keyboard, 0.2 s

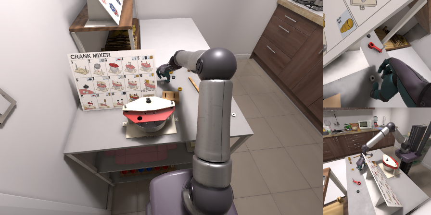R 10 600 696, 0 100 0, -67 0 74, 17, tips 17 25 106, 17 69 107, 6 43 74, -10 40 66, -21 39 60. Base. Camera 633, 0 78 62, 100 0 0

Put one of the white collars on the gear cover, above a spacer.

> a1 f1 w1
